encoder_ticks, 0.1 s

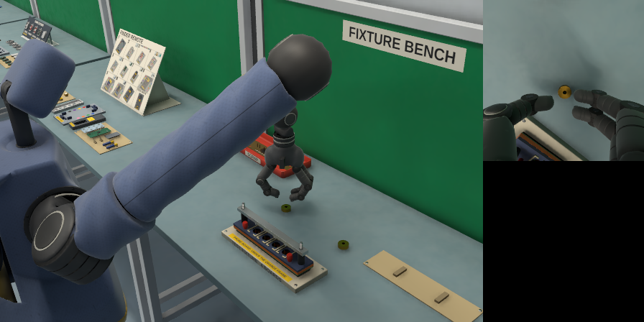R joints 129 20 -126 111 -58 27 -141, 701 -52 52, 0 0 -100, 74 -67 0, 30, tips 0 -27 159, 15 25 160, -15 25 160. Torso joints 465. Base. Camera -38 -1177 927, 41 77 -49, 87 -50 -5
3517,2274,610,3315,1392,2350,447,30,0,-27,159,15,25,160,-15,25,160,465,0,0,2048

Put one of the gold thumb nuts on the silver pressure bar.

3516,2275,606,3319,1400,2342,412,30,0,-27,159,15,25,160,-15,25,160,465,0,0,2048
